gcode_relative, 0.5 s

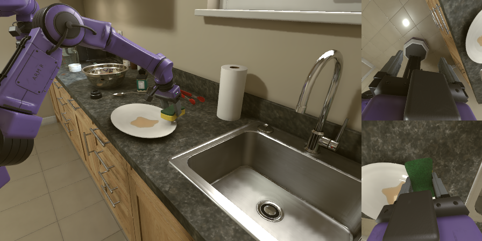R 554 -540 983, 32 -15 -94, -44 -90 -1, 51. L 494 -35 1158, 0 0 -100, 0 -100 0, 94. Camera -273 -684 1364, 88 12 -45, 14 -99 2

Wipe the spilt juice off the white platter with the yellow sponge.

T1 G91 G1 X-18.1 Y39.7 Z-12.2 A-0.2 B0.1 C-13.5 S49.4
